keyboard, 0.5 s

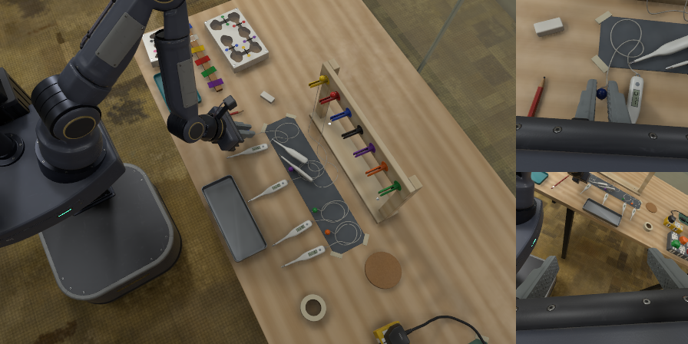R -502 613 30, 69 57 44, 70 -38 -60, 110. L -29 991 525, 63 72 31, 45 0 -89, 13. Camera 1025, 0 93 38, 100 0 0

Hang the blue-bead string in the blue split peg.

L> d27 r87 s27 i4 e1 l3 x12
